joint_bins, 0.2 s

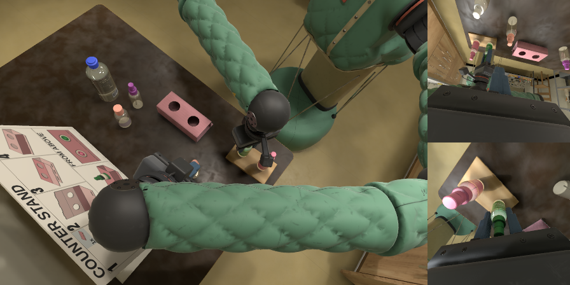R joints 89 4 -86 93 89 -94 5, 669 255 71, 0 0 -100, 99 -11 0, 32. L joints 107 37 -105 66 137 -114 60, 856 283 231, -59 -26 -77, 41 -91 0, 0. Torso joints 455. Camera 922 398 731, -24 -27 -93, -88 46 9

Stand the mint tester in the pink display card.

135 130 135 128 135 120 141 60 128 128 128 128 128 128 128 0 128
